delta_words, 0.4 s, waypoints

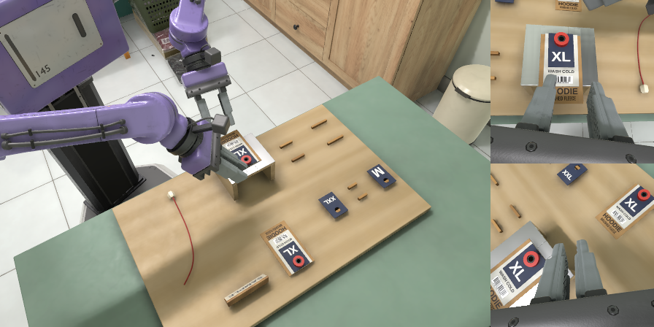R -42 586 414, 64 77 0, 0 0 -100, 13. L -84 591 549, 28 71 -65, -92 1 -38, 37. Camera 1568, -4 80 59, 100 5 0

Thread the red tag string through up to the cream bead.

R left 30 near 90 ccw 19 L left 80 down 20 near 70 tipnear 5 ccw 5 tipright 2
